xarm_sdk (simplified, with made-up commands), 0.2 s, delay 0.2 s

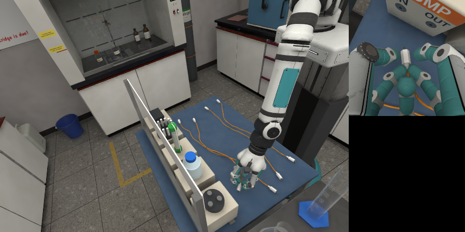R 580 400 63, 42 22 -88, -13 -94 -30, 23, tips 0 -28 146, 27 -9 147, 6 7 148, 12 -17 93, -8 -2 147. Base. Camera 799 718 775, -4 -75 -66, -96 20 -18
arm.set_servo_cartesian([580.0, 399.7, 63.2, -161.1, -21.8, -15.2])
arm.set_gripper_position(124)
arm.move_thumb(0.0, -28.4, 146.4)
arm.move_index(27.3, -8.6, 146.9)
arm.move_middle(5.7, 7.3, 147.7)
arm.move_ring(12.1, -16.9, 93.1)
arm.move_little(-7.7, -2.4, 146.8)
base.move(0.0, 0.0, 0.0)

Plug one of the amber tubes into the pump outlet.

arm.set_servo_cartesian([586.6, 400.4, 62.1, -151.7, -28.5, -33.2])
arm.set_gripper_position(44)
arm.move_thumb(0.0, -28.0, 146.3)
arm.move_index(27.2, -8.5, 146.9)
arm.move_middle(-0.3, 1.7, 143.3)
arm.move_ring(11.7, -16.7, 93.4)
arm.move_little(-1.9, 1.6, 143.3)
base.move(0.0, 0.1, 0.0)
